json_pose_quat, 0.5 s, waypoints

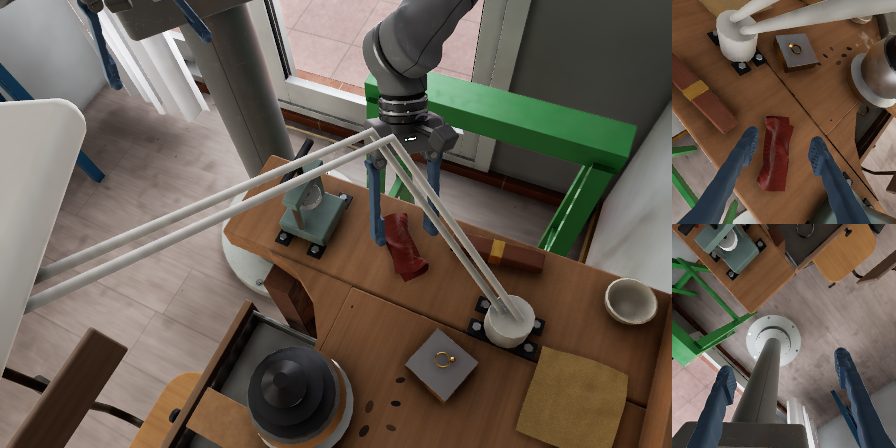R 327 -94 241, 0 0 -100, 20 -98 0, 124. L 629 141 59, 53 -23 -81, -11 -97 21, 65. Camera 952 -9 731, -48 8 -87, 36 93 -11
{"right": {"position": [0.327, -0.094, 0.241], "rotation": [0.001, -0.995, -0.099, 0.001], "gripper": 0.124}, "left": {"position": [0.629, 0.141, 0.059], "rotation": [0.115, 0.952, -0.022, 0.284], "gripper": 0.065}}

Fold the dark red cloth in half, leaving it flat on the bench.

{"left": {"position": [0.661, 0.139, 0.043], "rotation": [0.094, 0.925, -0.013, 0.368], "gripper": 0.027}}
